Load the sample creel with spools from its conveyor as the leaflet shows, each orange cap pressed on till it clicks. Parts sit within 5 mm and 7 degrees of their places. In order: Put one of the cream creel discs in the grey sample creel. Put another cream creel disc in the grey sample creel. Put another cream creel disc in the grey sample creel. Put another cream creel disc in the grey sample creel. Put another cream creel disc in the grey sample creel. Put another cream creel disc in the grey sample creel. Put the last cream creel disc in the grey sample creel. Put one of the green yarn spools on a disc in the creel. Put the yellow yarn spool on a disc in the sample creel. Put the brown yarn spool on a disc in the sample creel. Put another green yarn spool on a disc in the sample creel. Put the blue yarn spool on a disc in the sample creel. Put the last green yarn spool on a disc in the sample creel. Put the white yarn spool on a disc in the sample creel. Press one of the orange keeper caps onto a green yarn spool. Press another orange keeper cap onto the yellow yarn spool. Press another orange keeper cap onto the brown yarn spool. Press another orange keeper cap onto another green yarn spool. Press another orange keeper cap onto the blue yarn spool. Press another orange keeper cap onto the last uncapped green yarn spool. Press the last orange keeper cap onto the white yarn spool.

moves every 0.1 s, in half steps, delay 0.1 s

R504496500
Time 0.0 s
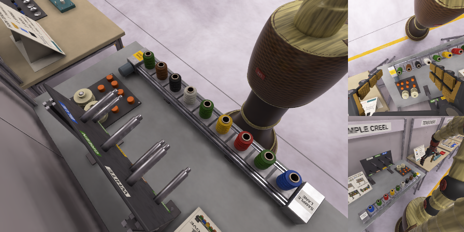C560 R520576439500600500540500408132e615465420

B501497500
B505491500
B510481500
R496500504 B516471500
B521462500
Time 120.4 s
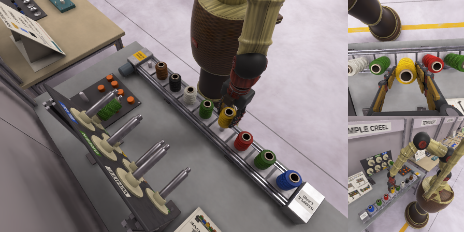C560 R552662342500600500566500425054e558503397

R464452504468492506500
R452454503464492508500
R444458501462492512500
R442462501462494514500
R440464499462494516500e482490540
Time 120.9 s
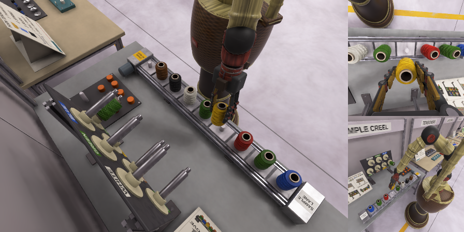C560 R542653342495596473570485431054e555494410

R436466499464496520500e482494532
R434468501466498524500
R436468503470502528500
R440470503472504532500
R442472501474508534500
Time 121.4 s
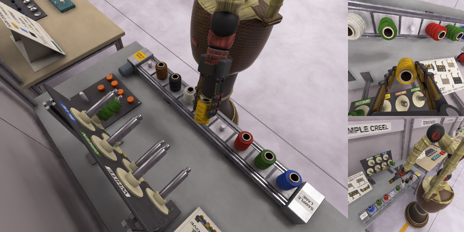C560 R526645341481582445576477439054e551492418

R442474503476510536500
R440474503478512536500
R442474505478512536500
R442472503478514536500
R442474503480514536500
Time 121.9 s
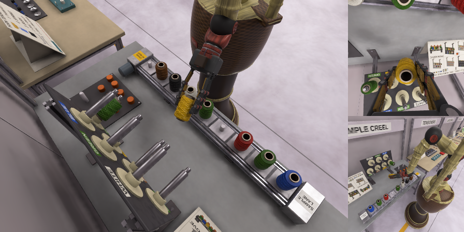C560 R511639342455559433577486437054e550497416

R442472503482516534500
R444472503482518534500
R446474503482518534500
R454478504486516530500
R464480504488512522500
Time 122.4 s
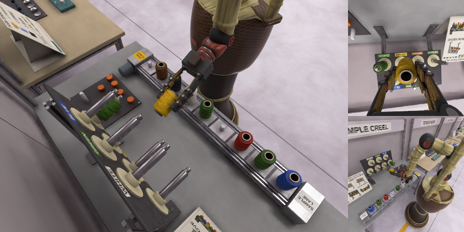C560 R496632342433531433570497429054e548508408

R482486504492508512500
R496494504
hold
hold
hold
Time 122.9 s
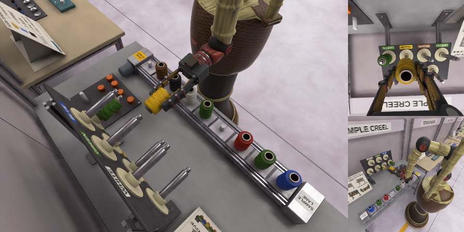C560 R491630342426520436565500424054e548513405

hold
hold
R500498500
hold
R500496500
hold
